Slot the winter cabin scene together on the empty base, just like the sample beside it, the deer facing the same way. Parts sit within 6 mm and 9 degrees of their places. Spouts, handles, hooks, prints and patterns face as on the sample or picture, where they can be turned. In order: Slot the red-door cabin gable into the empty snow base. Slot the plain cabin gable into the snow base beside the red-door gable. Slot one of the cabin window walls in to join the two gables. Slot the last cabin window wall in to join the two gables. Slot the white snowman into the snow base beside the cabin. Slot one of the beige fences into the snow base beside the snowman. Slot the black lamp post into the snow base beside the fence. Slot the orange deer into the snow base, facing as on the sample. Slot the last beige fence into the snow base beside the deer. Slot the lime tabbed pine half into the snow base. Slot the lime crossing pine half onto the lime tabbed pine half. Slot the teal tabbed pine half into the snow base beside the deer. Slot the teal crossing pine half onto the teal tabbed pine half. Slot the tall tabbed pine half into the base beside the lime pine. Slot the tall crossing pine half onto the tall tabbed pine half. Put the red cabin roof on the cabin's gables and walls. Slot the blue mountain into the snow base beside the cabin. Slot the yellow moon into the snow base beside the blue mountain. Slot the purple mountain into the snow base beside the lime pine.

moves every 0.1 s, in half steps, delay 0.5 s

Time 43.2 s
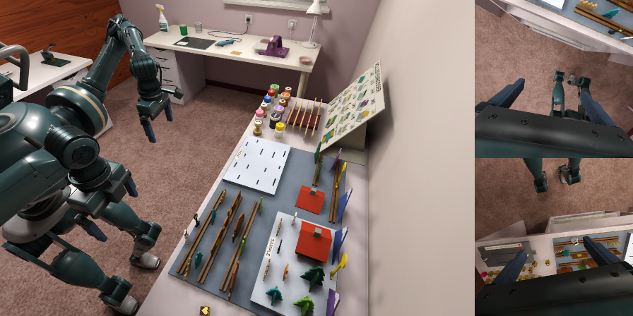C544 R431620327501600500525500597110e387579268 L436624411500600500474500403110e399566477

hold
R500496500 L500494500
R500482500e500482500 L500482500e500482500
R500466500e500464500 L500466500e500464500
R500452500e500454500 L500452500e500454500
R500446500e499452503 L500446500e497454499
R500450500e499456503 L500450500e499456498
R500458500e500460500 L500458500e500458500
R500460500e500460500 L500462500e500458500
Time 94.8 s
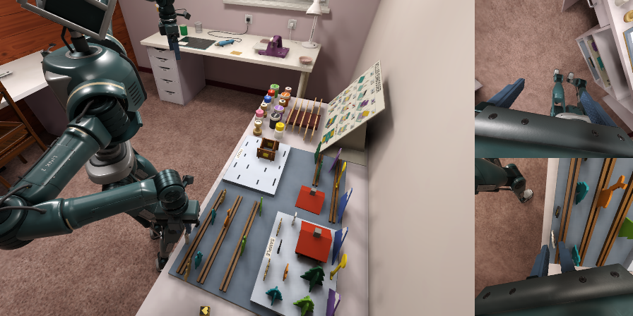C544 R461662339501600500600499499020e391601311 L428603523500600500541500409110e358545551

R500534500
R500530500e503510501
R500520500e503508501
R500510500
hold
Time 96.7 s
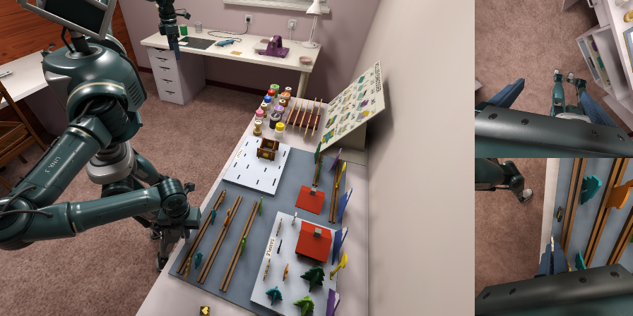C544 R461671340501600500600499499003e393602311 L428603523500600500541500409110e358545551

R522436540500504500500e549496489
R536460570501506502500e587496485
R545480590501508502500e617490487
R550498598500508500500e627482493
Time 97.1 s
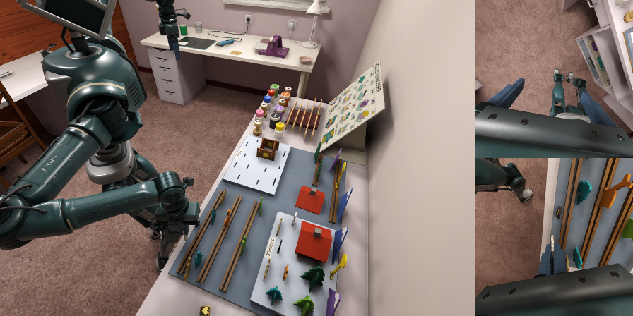C544 R461660340501600500600499499003e391601311 L428603523500600500541500409110e358545551

R552506600502508499500e630482505
R550510598502508499500
R550510598502508499500
R552512600502510499500
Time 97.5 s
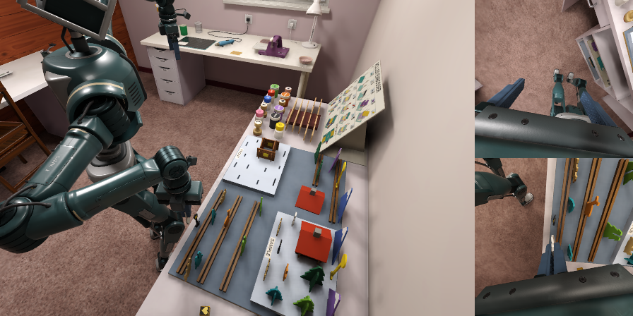C544 R466648350501600500600499495003e408599308 L428603523500600500541500409110e358545551

R552512600502510499500
R552512600502508499500
R550512598502508499500
R552512600500508500500
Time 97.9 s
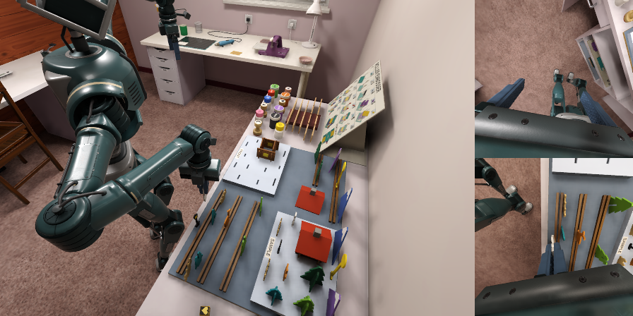C544 R477649371501600500599499489003e436595312 L428603523500600500541500409110e358545551

R550512598500508500500
R550512598502508499500e574490586
R550510598502508499500e564492590
R552510597502508499500e558492598
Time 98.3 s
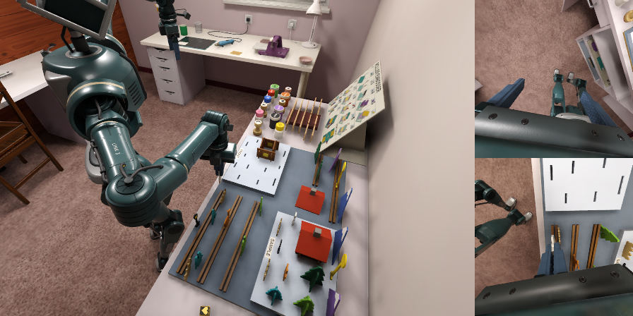C544 R488652392501600501599499483003e461590325 L428603523500600500541500409110e358545551

R553512599502508499500e549498599
R553512599502508499500e541502602
R550512598502508499500e534512601
R550512598499508498500e526514608
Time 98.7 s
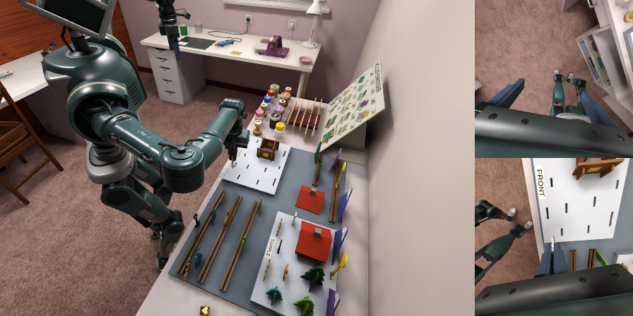C544 R499654413500600501597500477003e478589345 L429603523500600500541500409110e358544551

R550514598501508497500e518514606
R549516592502506499500
R545514581502506499500
R529518555
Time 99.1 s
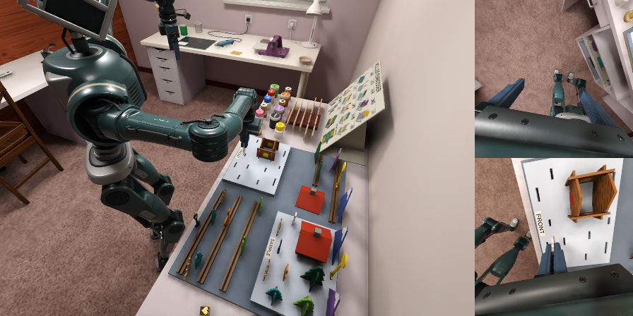C544 R510657434500600501596500471003e487589367 L428603523500600500541500409110e358545551

R516520530499502498500
R508512509
hold
hold
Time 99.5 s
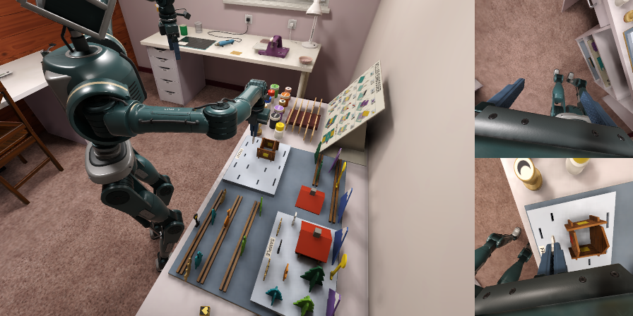C544 R520659454500600502594500466003e489593389 L428603523500600500541500409110e358544551

hold
hold
R500512500
R500522500
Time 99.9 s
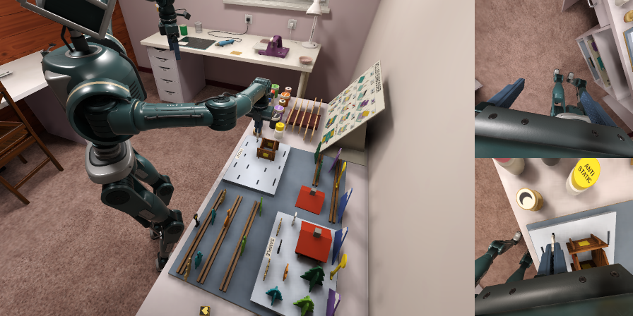C544 R523662461501600501593499464003e488594394 L428603523500600500541500409110e358544551

R500528500
R500526500
R500530500
R501532497
R501522497
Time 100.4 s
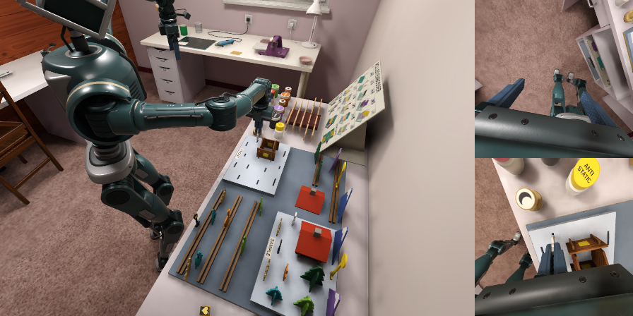C544 R523664460501600501593500464003e488596395 L428603523500600500541500409110e358544551

hold
hold
hold
R501514497
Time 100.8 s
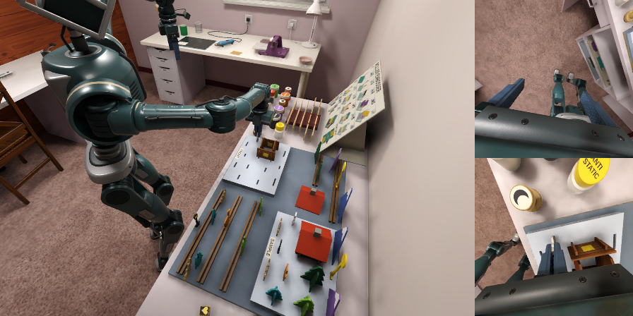C544 R523668461501600501593500464003e488598396 L428603523500600500541500409110e358544551

R500506500500500500516
R500504500
hold
R500494500
hold
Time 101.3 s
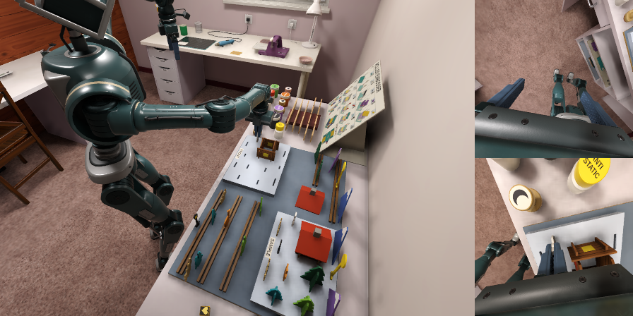C544 R523668461501600501593499464003e488598396 L428603523500600500541500409110e358544551

hold
hold
hold
R500480500
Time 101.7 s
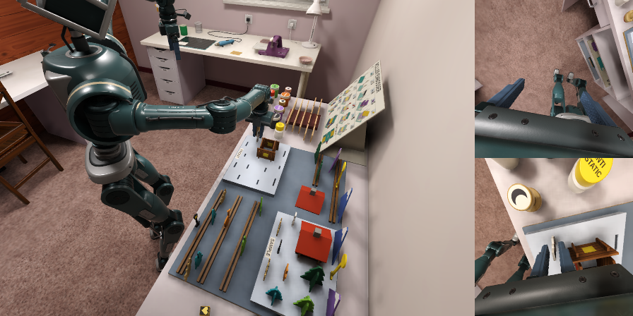C544 R523669461501600501593499464019e488598395 L428603523500600500541500409110e358544551

R501460497
R493448485
R485454467
R472470439500498500500
R463488417
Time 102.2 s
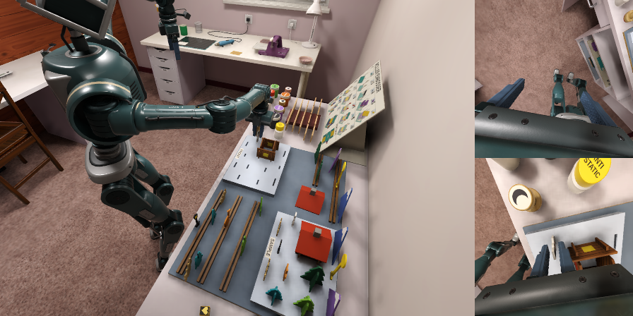C544 R523668461501600501593499464019e488597395 L428603523500600500541500409110e358544551

R458504404501496502500
R456512401
R453518400498498501500
R453518400498496501500e469496404 Le499500498
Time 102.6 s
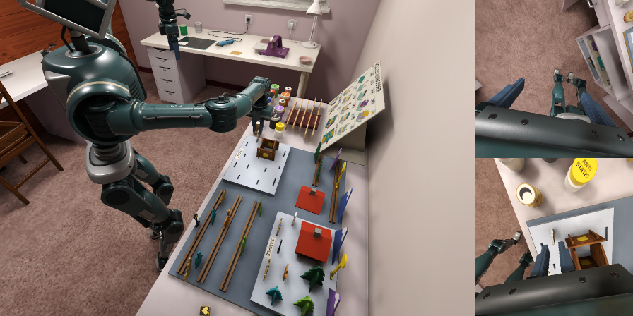C544 R521658456501600501593499464019e489592385 L428603523500600500541500409110e358544551

R454516402
R455516399498498501500
R456516401498496501500
R456518401
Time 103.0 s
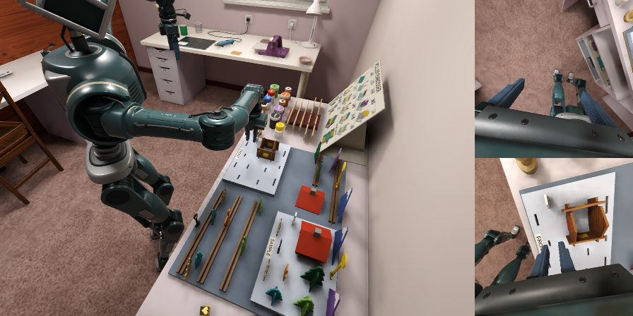C544 R512659436501600502594499466019e486591363 L428603523500600500541500409110e358544551

R456516401
R454516402498498501500
R456516405498496501500
R460516412500496500500
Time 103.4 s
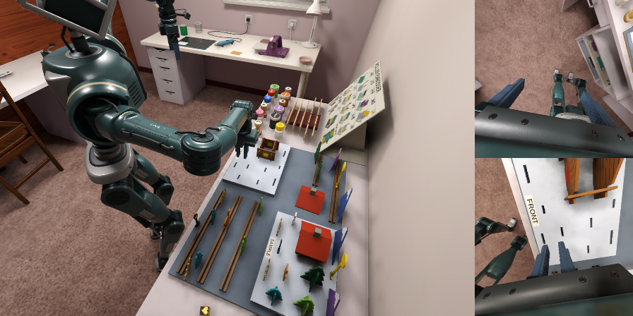C544 R503663415502600501595499468019e476591343 L428603523500600500541500409110e358544551

R472516435
R482516459
R492512484
hold
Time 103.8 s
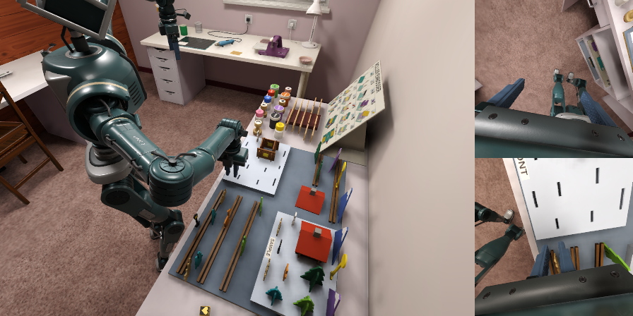C544 R493666394501600501596499470019e460593325 L428603523500600500541500409110e358544551

R500500500
hold
hold
R502518499
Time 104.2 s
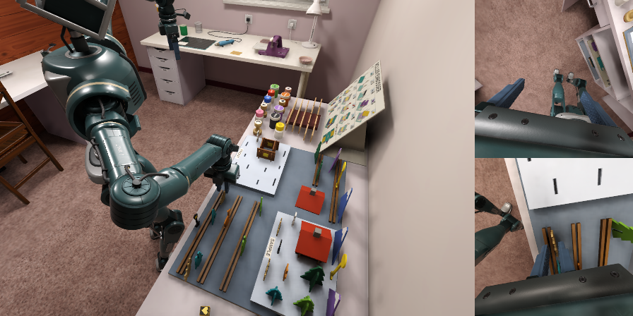C544 R488670382502600501596499472019e451594319 L428603523500600500541500409110e358544551

R502536499
R500538500498500501500
R500530500
R500518500
hold
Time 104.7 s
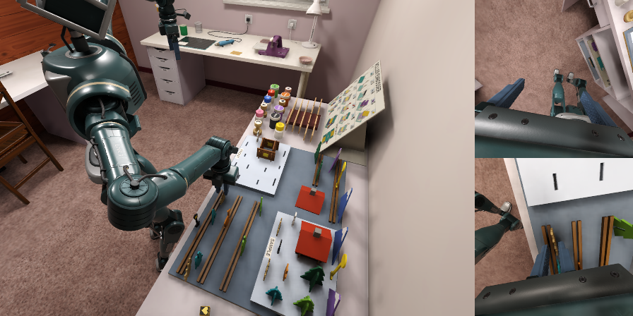C544 R488670381502600501596499472019e451594319 L428603523500600500541500409110e358544551

hold
R500498500501500502481
hold
R500500500
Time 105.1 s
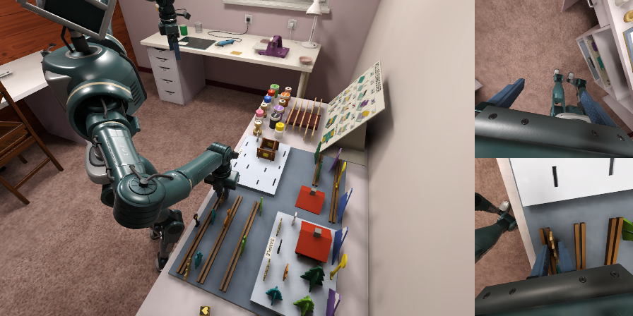C544 R488677381501600500596499472019e454595320 L428603523500600500541500409110e358544551

hold
hold
hold
hold
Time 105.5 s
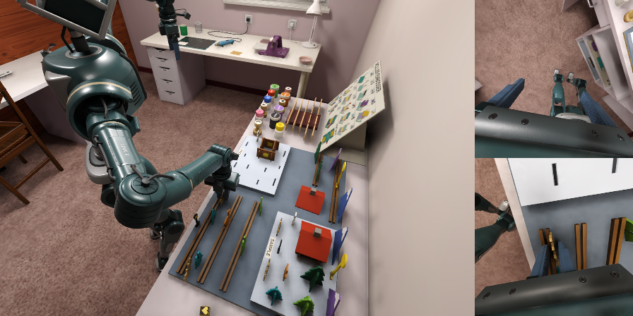C544 R488677381500600500596500472011e454595320 L428603523500600500541500409110e358544551

hold
R498502501
hold
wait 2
R501484502
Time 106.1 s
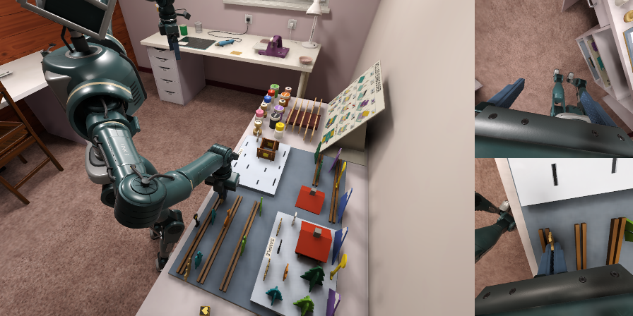C544 R488677381501600500596500472003e454595320 L428603523500600500541500409110e358544551

R502468508
R509464530
R517472555
R526484580500502500500e574494556
R531492596499504498500
R533494604
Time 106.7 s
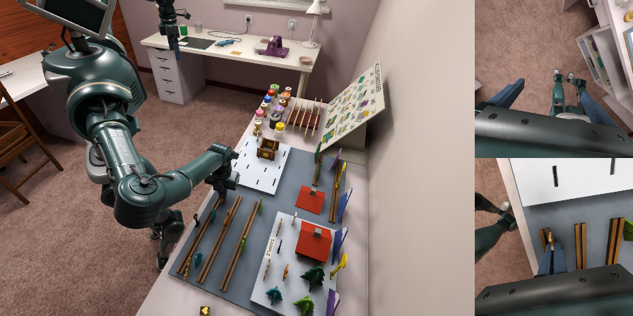C544 R488674382500600500596500472003e453594320 L428603523500600500541500409110e358544551

R533494604502504499500
R533494604
R533494604502504499500
R531496605
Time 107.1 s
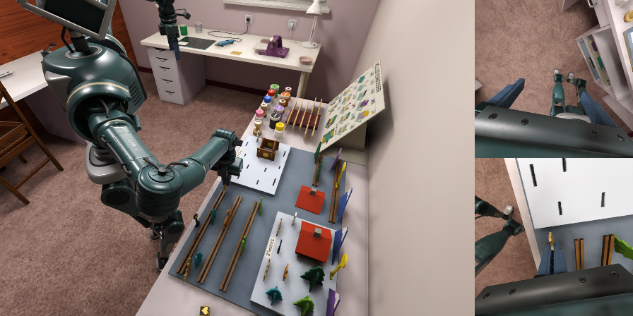C544 R493670397501600500596499470003e466593331 L428603523500600500541500409110e358545551

R531496605502502499500e541500597
R530496603502504499500e534494601
R532494602e526500604
R531498596
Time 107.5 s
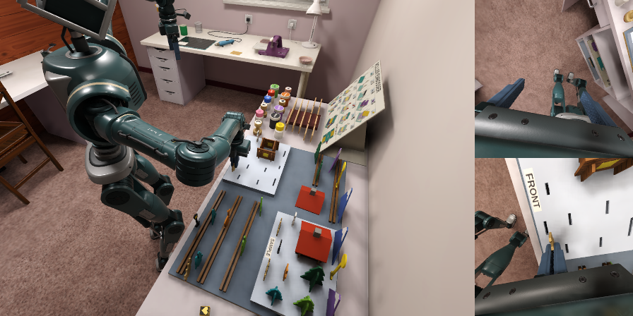C544 R500669420501600500595499468003e480594350 L428603523500600500541500409110e358545551

R526502585502502499500
R519510559
R511512533500502500500
R505510511
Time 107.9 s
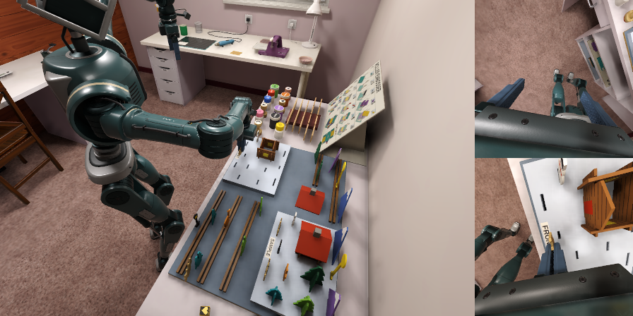C544 R506668442501600501594499466003e488594371 L428603523500600500541500409110e358544551

hold
hold
hold
R500500500
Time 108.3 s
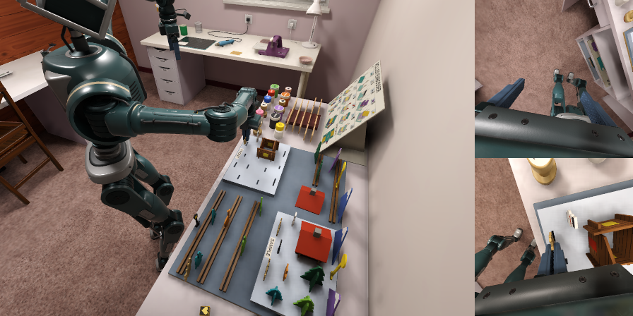C544 R510669455501600501594500465003e489596385 L428603523500600500541500409110e358544551

hold
hold
R503506501
R504512502
R504518502
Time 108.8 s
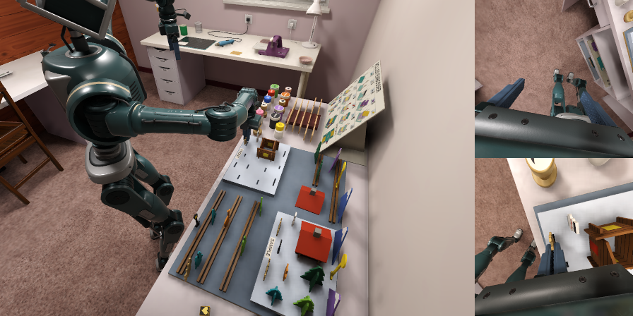C544 R510670455501600501593500464003e489596385 L428603523500600500541500409110e358544551

R501520502
R500520500
R500520500
R500520500
R500520500
R500522500
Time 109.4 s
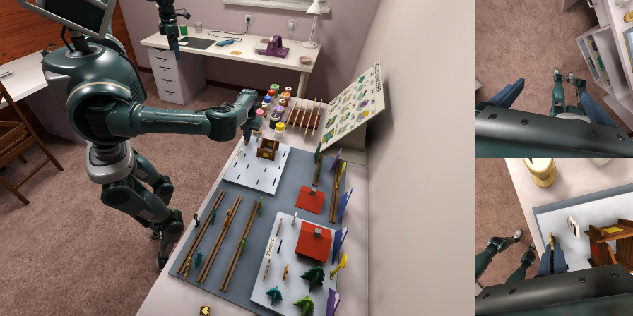C544 R511672456501600501593500464003e489598387 L428603523500600500541500409110e358544551

hold
hold
R500512500
R500504500500500500516
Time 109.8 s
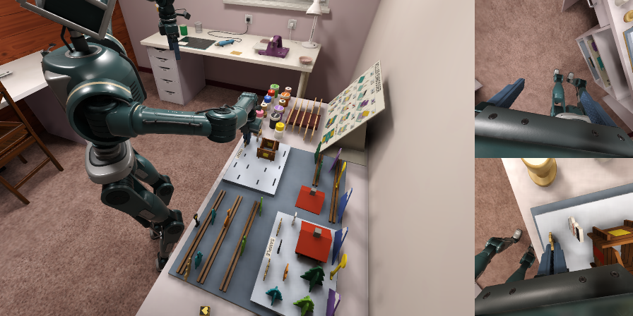C544 R511675456501600500593500464003e489599387 L428603523500600500541500409110e358544551

R500502500
hold
hold
hold
hold
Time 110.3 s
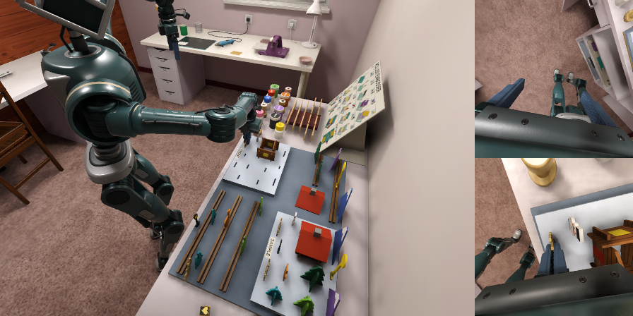C544 R511675456501600500593500464005e489599387 L428603523500600500541500409110e358544551

hold
hold
R500480500
R498460497
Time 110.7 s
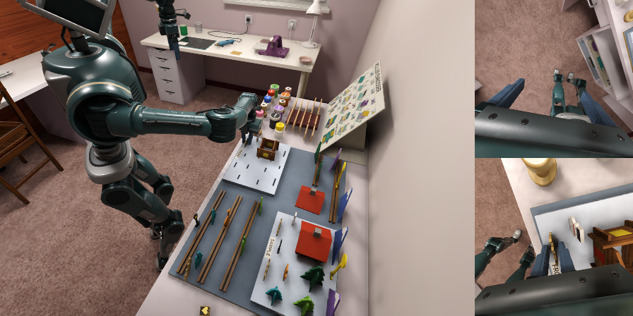C544 R511675456501600500593499464019e489599387 L428603523500600500541500409110e358544551

R492448484500502500500
R484450463500504500500
R473460432500504500500
R463474412500504500500
R457488402500506500500
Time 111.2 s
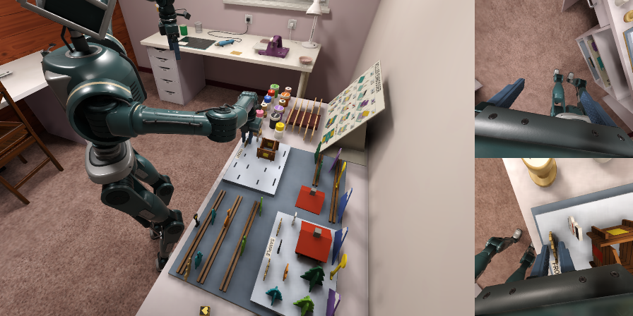C544 R511671456501600500593499464019e489597386 L429603523500600500541500409110e358544551

R455496399498506501500
R455498399498506501500e464490403
R456498401498506501500e457490399
R456498401498506501500
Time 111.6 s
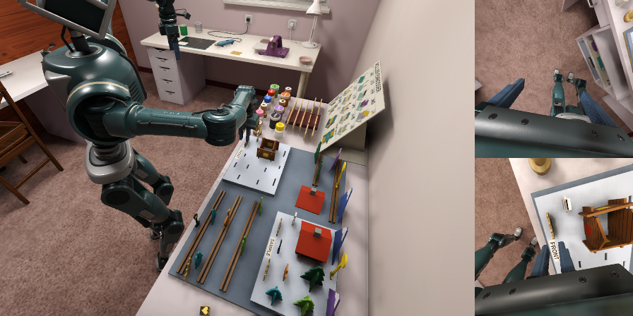C544 R506662443501600501592499462019e488592371 L428603523500600500541500409110e358544551

R455498399498506501500
R455500399500506500500
R456498401501506502500
R456498401499506503500
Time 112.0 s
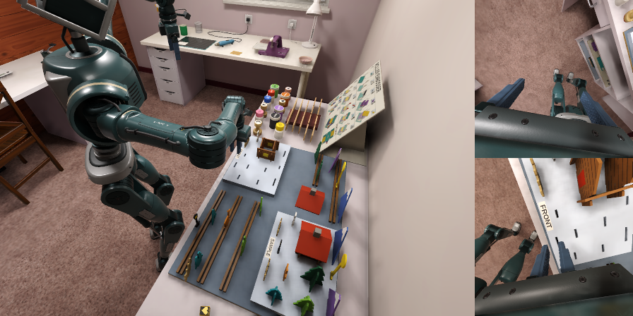C544 R496662422502600500591499458019e481591350 L428603523500600500541500409110e358545551

R456498401498506501500
R456498401
R456498401500506500500e374512436
R457498399500506500500e367514447
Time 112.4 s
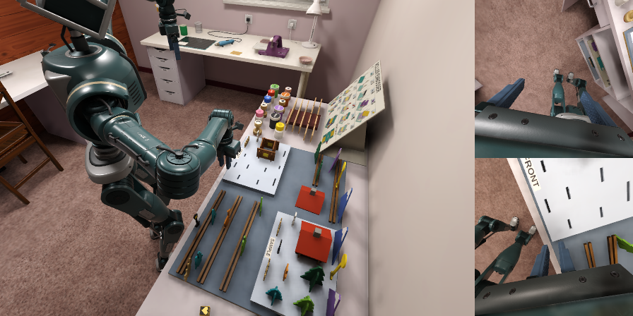C544 R487661401502600501589499454019e466591330 L428603523500600500541500409110e358544551

R458496401500506500500e364514461
R459496406498506501500e371514476
R463500412498506501500
R473506437
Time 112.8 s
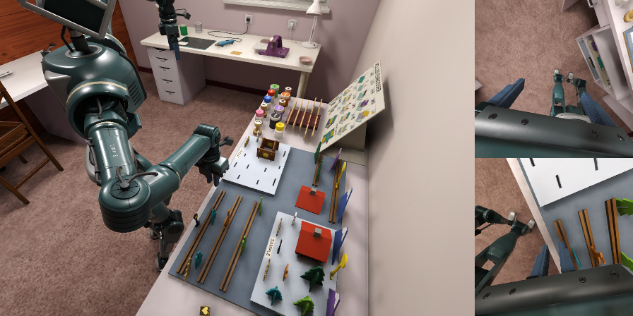C544 R477661379502600501587499450019e442593314 L428603523500600500541500409110e358544551

R483510461
R494508483500502500500
hold
R500500500
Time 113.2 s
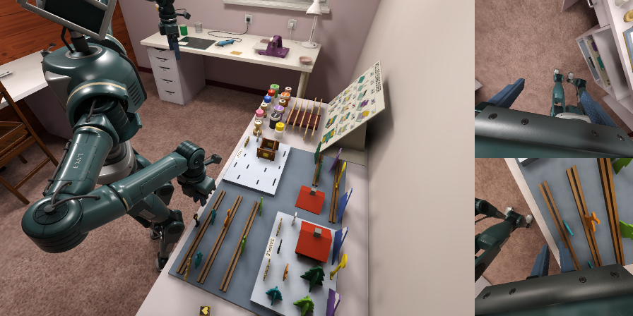C544 R468661360501600501585499447019e414596308 L428603523500600500541500409110e358544551

hold
hold
R502510499498494501500
R504520500498490501500
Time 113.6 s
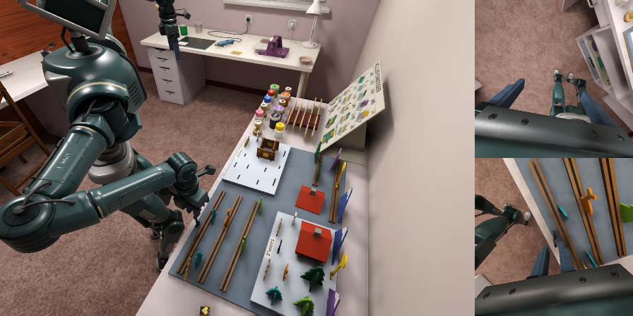C544 R466662354501600501584499446019e407596308 L428603523500600500541500409110e358544551

R503528501
R500532500
R500528500
R500520500
hold
R500502500
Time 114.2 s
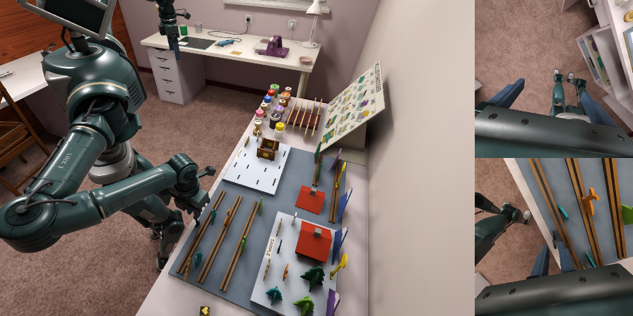C544 R467665354501600500586499449019e410595308 L428603523500600500541500409110e358544551

hold
R500500500500500500481
hold
hold
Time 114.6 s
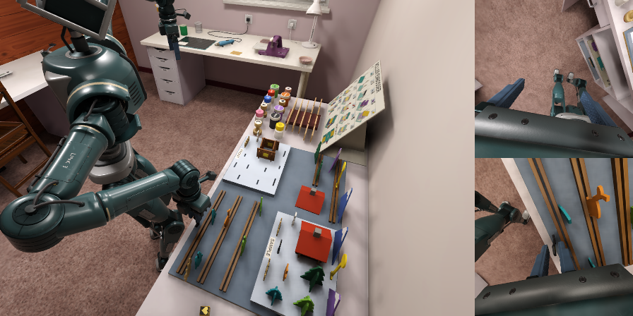C544 R467670354501600500586499449019e411595308 L428603523500600500541500409110e358544551

hold
hold
hold
R501482502e493506500
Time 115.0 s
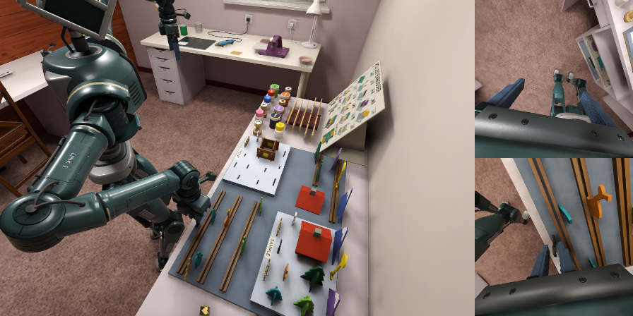C544 R467670354501600500586499449009e411595308 L428603523500600500541500409110e358544551

R504466507e496510500
R516464530500498500500
R529474555500496500500
R540484581500496500500
R547492593500494500500
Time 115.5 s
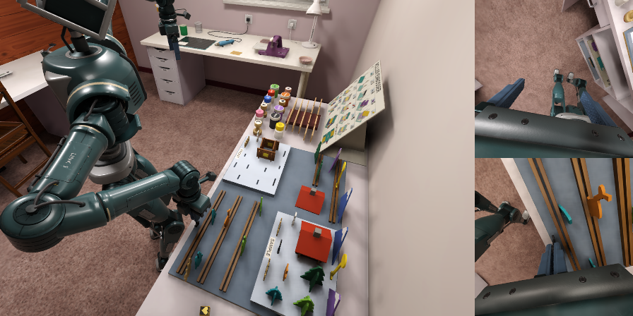C544 R467670354501600500586499449003e411595308 L428603523500600500541500409110e358545551

R550494601500494500500
R552496600502494499500
R551496603502494499500
R551496603501494502500
